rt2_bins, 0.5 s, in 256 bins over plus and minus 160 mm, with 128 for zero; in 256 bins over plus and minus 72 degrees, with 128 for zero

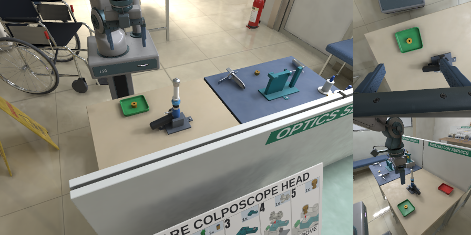R 425 58 288, 0 0 -100, 7 100 0, 98. Base. Camera 1160 16 676, -66 20 -72, 28 96 1

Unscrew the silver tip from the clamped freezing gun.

0 194 182 119 128 128 92 153 128 128 128
